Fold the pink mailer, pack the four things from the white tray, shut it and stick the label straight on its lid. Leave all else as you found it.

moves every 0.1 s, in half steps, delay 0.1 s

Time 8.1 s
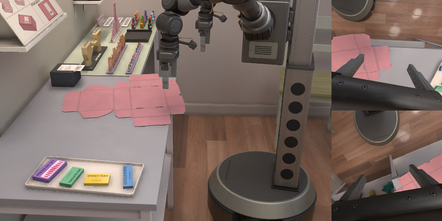C526 R544659736500600500474500403110e540570795 L502656626500600500474500403110e555564600

hold
R500494500 L500494500
R500480500e500482500 L500480500e500482500
R501464502e500464500 L500462500e500464500
R501452502e501452502 L501450502e500452500
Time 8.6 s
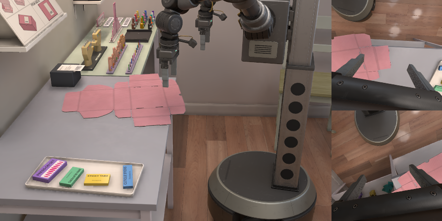C526 R544654736500600500474500403110e541566795 L502651626500600500474500403110e555560600

R501450502e503452500 L501450502e501452502
R500454500e500456500 L501454502e501456502
R500466500e496464498 L500466500e498462497
R500482500e496478498 L500482500e496478498
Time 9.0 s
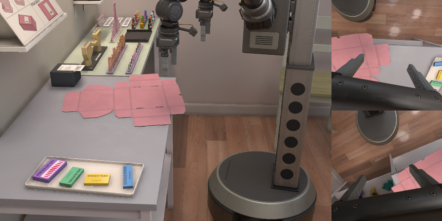C526 R544645736500600500474500403110e541556795 L502642626500600500474500403110e555550600

hold
hold
hold
hold
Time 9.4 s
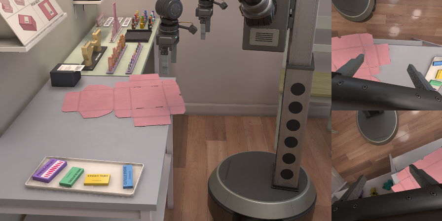C526 R544645736500600500474500403110e540555795 L502641626500600500474500403110e555549600

hold
B500500503
L500500500 B500500509
B500500517
B500500524
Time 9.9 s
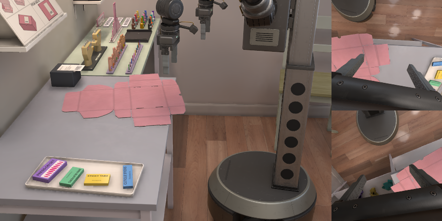C526 R544644735500600500476500403110e539555793 L504641624500600500476500403110e558549598

R500500497 L503500498 B500500531
B500500538
B500500545
B500500551
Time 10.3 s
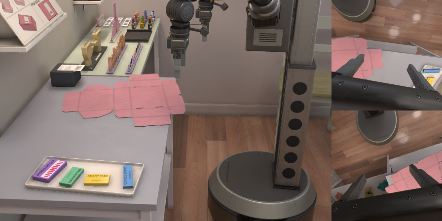C526 R544645726500600500487500401110e532555784 L517641610500600500487500401110e573550591

B500500557
L502498499 B500500561
R502498499 B500500566
L502500499 B500500571
